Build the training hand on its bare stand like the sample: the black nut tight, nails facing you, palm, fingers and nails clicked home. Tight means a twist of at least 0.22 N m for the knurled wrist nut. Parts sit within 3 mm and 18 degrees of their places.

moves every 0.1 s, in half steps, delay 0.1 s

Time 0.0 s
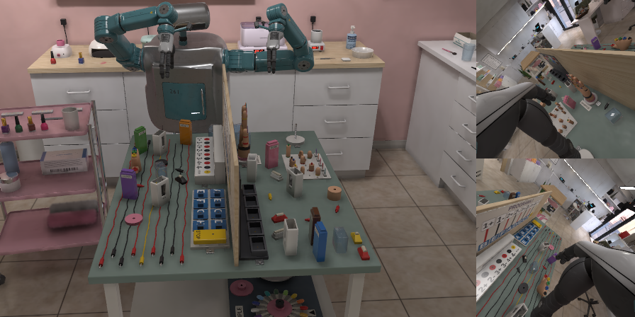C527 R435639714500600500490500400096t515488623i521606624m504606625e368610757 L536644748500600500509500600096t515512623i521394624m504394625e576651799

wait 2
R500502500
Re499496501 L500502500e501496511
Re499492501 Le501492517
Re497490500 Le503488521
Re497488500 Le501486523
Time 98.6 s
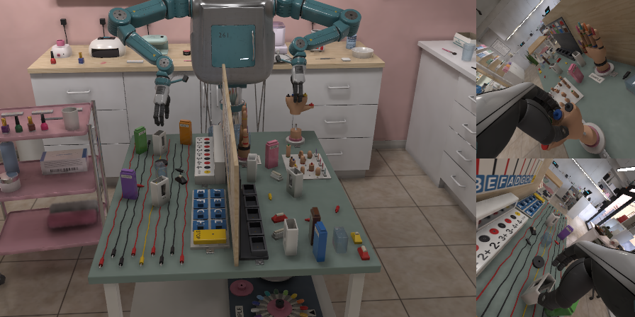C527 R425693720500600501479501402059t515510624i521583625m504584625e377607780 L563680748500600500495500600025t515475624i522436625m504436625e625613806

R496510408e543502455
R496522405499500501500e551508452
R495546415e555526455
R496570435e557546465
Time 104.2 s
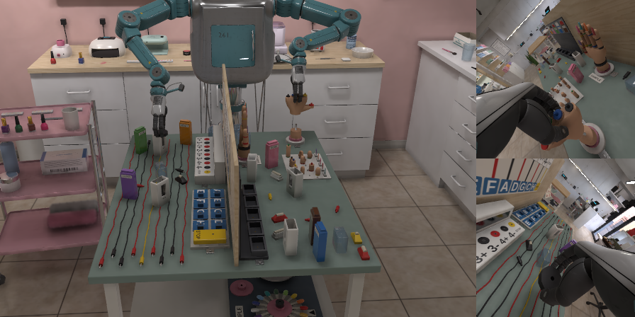C527 R427692697500600499497499400044t515516624i522575626m504577626e388607768 L563680748500600500495500600025t514475624i522436625m504436625e625612806

R550442571503426500500
R554458577501426499500e467466532
R558476583501426499500e473480527
R559490587503428500500e481498521
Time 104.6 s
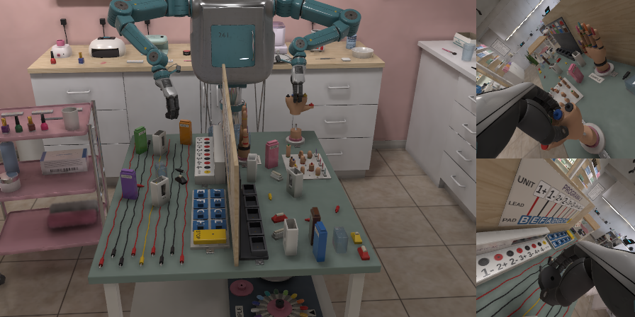C527 R437681712500600499546499411044t515516624i522575626m504577626e380597776 L563680748500600500495500600025t514475624i522436625m504436625e625613806

R556496582500438500500e491508513 Lt502480494i499510497
R551502572500450500500
R539506556501466499500
R528504538501480499500
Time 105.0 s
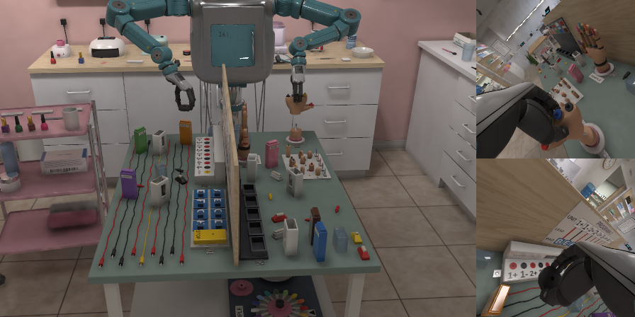C527 R449680729500600499579500439044t515516624i522575626m504577626e377597779 L563680748500600500495500600025t515475624i522436625m504436625e625612806

R514502520500490500500
R505500510t502508499i499495499m500497499
hold
hold
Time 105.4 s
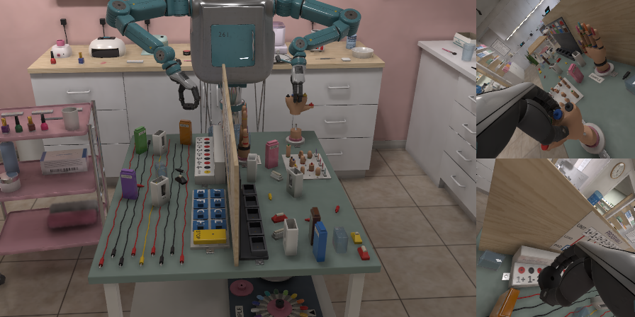C527 R451680732500600499582500443044t516516624i521575625m504576625e377598779 L563680748500600500495500600025t515475624i522436625m504436625e625612806

hold
B499501499
B497504494
Rt499508499 B495509488
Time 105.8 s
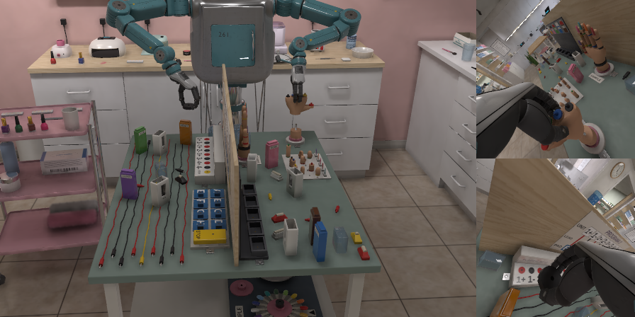C527 R451680732500600500582500442044t516516624i521575625m504576625e377598779 L563680748500600500496500600025t515475624i522436625m504436625e625612806

B492514482
B489519476
B487524470
B485529465
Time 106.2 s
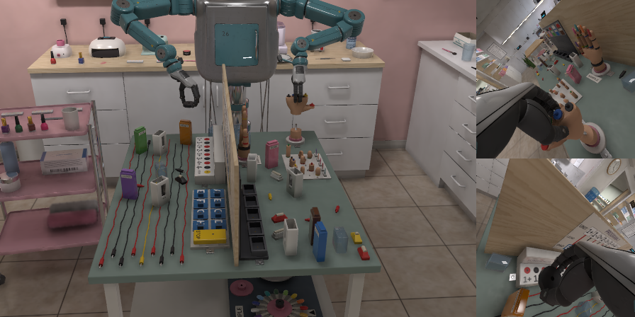C527 R451680739500600500578500437044t515516624i521575625m504576625e380597789 L564680748500600500502500600025t515475624i522436625m504436625e629612803

B482533459
B480537453
B478541449
B477545444
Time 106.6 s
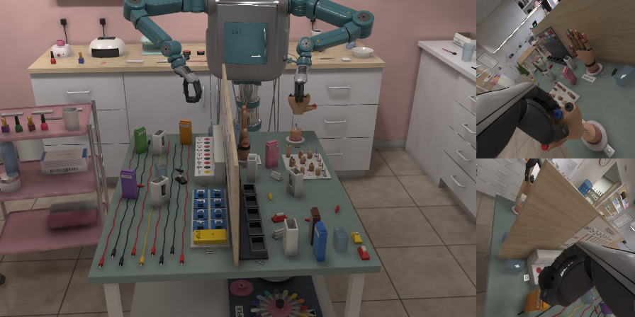C527 R453680754500600499569500428044t515516624i521575625m504576625e388598811 L566680749500600500515500599025t515475624i522436625m504436625e637612795

B475548440
B474551436
B472554432
B471557429
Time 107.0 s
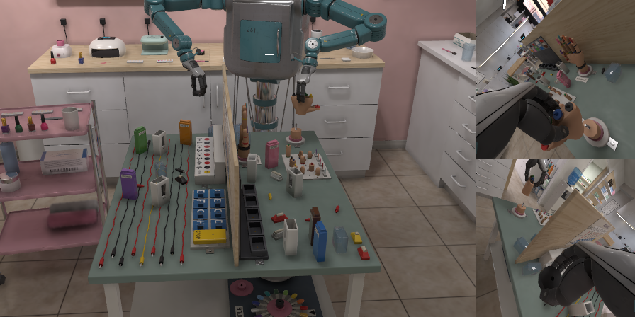C527 R459680775500600499554500416044t515516624i521575625m504576625e406598842 L570680749500600500533500594025t515475624i522436625m504436625e648612781

B470560426
B469562424
B469563422
B468564420
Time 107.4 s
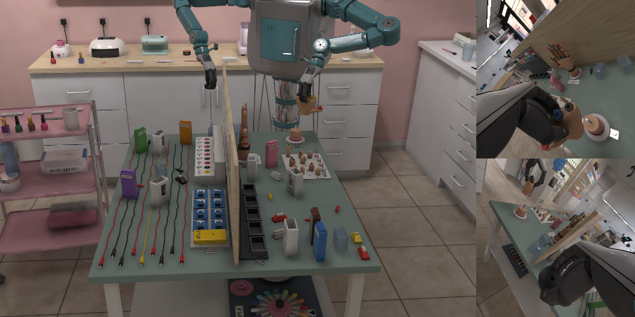C527 R473680799500600499534500406044t515516624i521575625m504576625e435598876 L574680747500600500554500584025t515475624i522436625m504436625e657612762

B468565419
B468566419
B468566419
R500500497501500499500 B467565419
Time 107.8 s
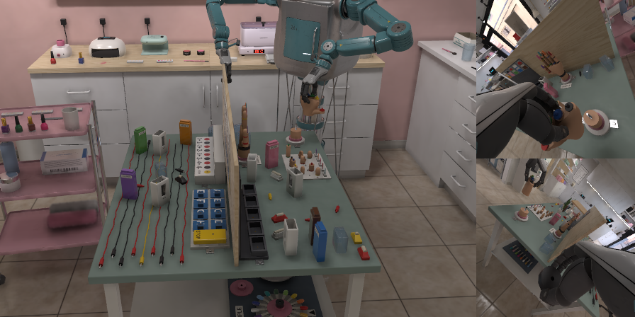C527 R492680820500600500509500400044t515516624i521575625m504576625e474598904 L577680745500600500573500568025t515475624i522436625m504436625e661612738

B468564420
B469563422
B469562424
B470560426
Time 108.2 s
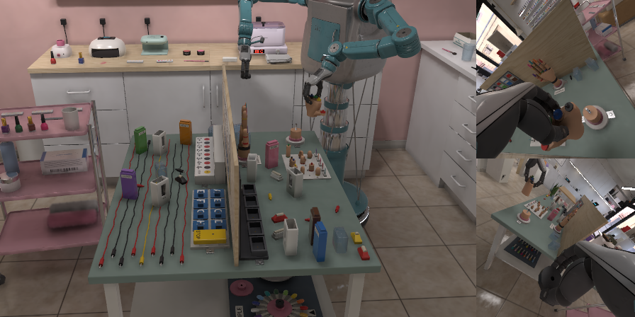C527 R516680836500600500485500401044t515516624i521575625m504576625e519597921 L580680742500600500587500549025t515475624i522436625m504436625e660612715

B471557428
B472555432
B473552435
B475549439
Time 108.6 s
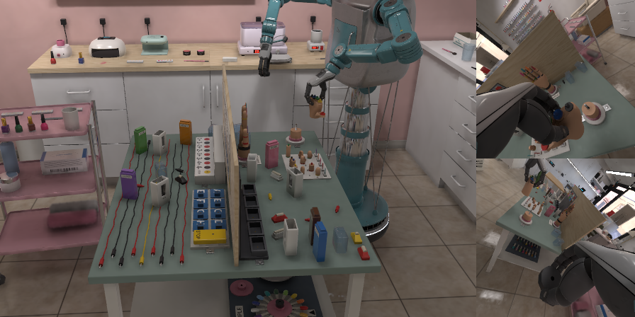C527 R539680844500600500464500407044t515516624i521575625m504576625e562597927 L582680739500600500596500529025t515475624i522436625m504436625e654612695

B476545443
B478541448
B480537453
B482533458
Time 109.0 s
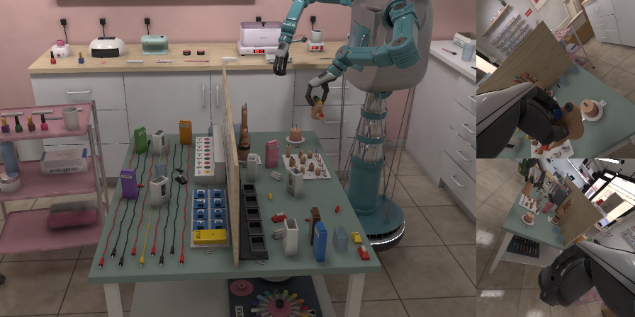C527 R559680847500600500448500414044t515516624i521575625m504576625e597597925 L584680736500600500599500512025t515475624i522436625m504436625e647612680

B484529464
B487524470
B489520475
B492515481
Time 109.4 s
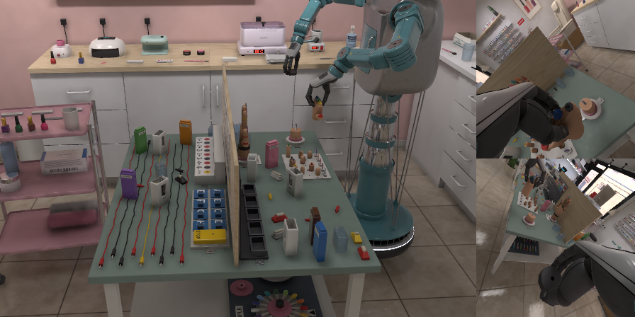C527 R571680847500600500440500420044t515516624i521575625m504576625e619597920 L584680734500600500600500501025t515475624i522436625m504436625e640612671

B494510487
B497505493
B500505499
B504513503
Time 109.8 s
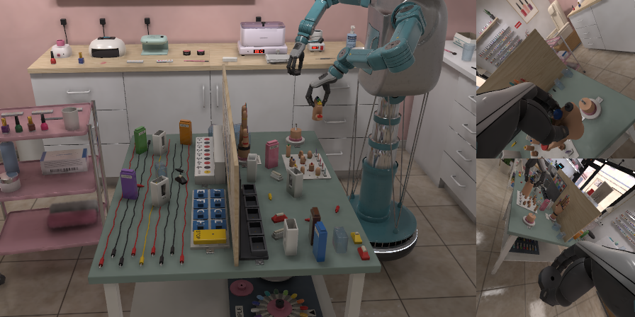C527 R575680847500600500437500422044t515516624i521575625m504576625e627597917 L584680734500600500600500498025t515475624i522436625m504436625e637612668

B508526505
B512540507
B514550509
B515555510
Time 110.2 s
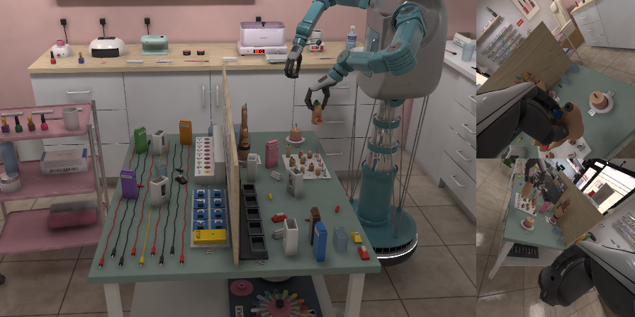C527 R570680832500600500438500421044t515516624i521575625m504576625e622597906 L581680719500600500600500500025t515475624i522436625m504436625e636612657

B516556510
R501500501 B516553510
B514547509
B510537507
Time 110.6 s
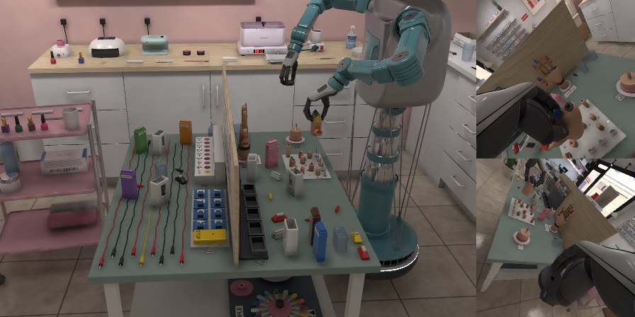C527 R561680804500600500441500419044t515516624i521575625m504576625e611597880 L576680692500600500600500503025t515475624i522436625m504436625e633612632

B507524504
B503510502
hold
hold
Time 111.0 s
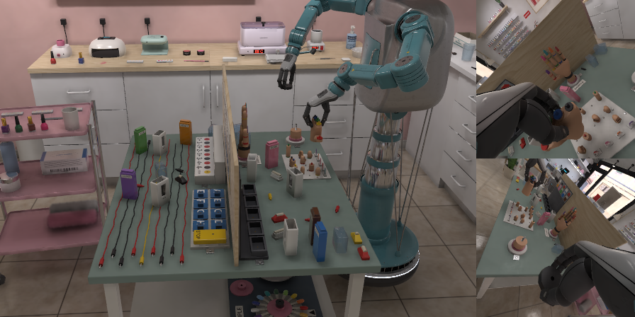C527 R559680794500600500442500419044t515516624i521575625m504576625e606597867 L574680681500600500600500504025t515475624i522436625m504436625e632612619

hold
hold
hold
hold
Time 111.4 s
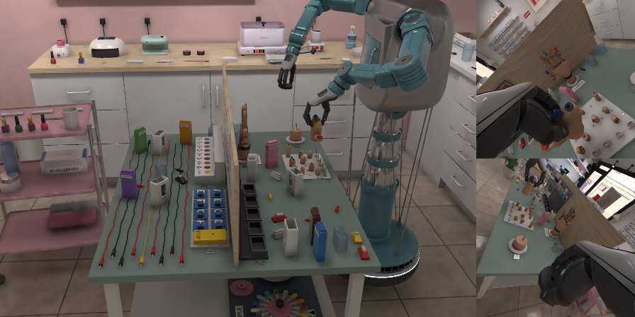C527 R559680795500600500442500419044t515516624i521575625m504576625e606597868 L575680682500600500600500504025t515475624i522436625m504436625e632612620

hold
R502504480
R503512457
R506518433
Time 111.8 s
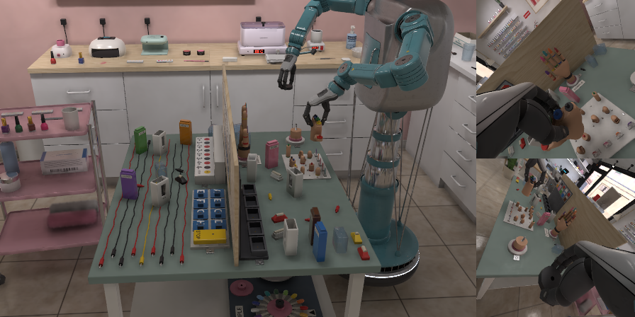C527 R559681792500600500442500419044t515516624i521575625m504576625e605598867 L575680682500600500600500504025t515475624i522436625m504436625e632612620

R506522420
R508524406t499508499i500495499
R508528397
R508528395e453546424
